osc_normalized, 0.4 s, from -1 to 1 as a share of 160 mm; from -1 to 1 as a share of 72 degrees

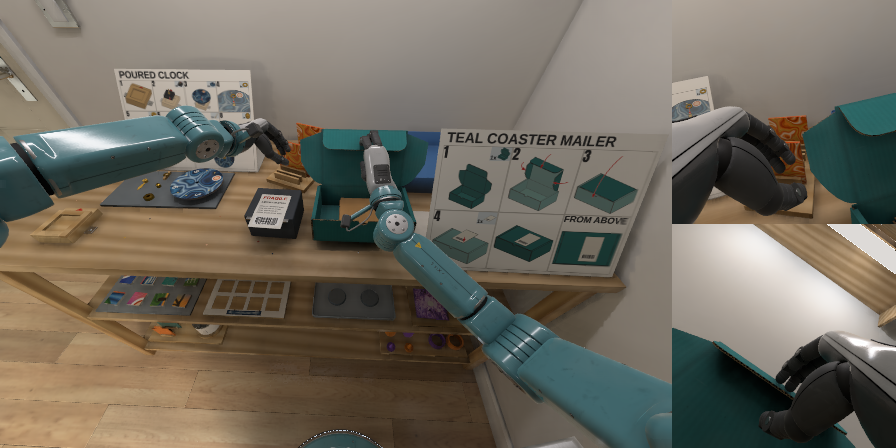R 694 -156 166, 95 1 -31, 31 -6 95, 36, tips 15 23 124, 20 74 125, 4 74 124. L 723 37 166, 17 -57 -81, -97 4 -23, 24, tips 15 -27 124, 21 -66 125, 4 -66 125. Base. Camera 179 -11 484, 68 -10 -73, -14 -99 0

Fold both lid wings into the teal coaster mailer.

[-0.274, 0.049, 0.195, 0.026, 0.140, -0.003, 0.27, 0.000, 0.000, 0.000, 0.005, -0.006, 0.006, 0.001, -0.008, 0.003, 0.000, 0.000, 0.000, 0.000, 0.000, 0.000, 0.50, 0.000, 0.000, 0.000, 0.000, 0.000, 0.000, 0.000, 0.000, 0.000, 0.000, 0.000, 0.000]
